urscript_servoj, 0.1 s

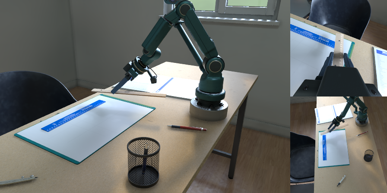R joints 17 26 120 44 -13 -37, 349 -173 70, 61 -34 -71, -45 -89 4, 33. Camera 465 826 439, -22 -90 -37, -97 23 1
servoj([0.2907, 0.4557, 2.0888, 0.7602, -0.2268, -0.6506])
rq_move(149)

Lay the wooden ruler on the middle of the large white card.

servoj([0.2723, 0.4954, 1.9365, 0.6279, -0.0331, -0.6440])
rq_move(180)
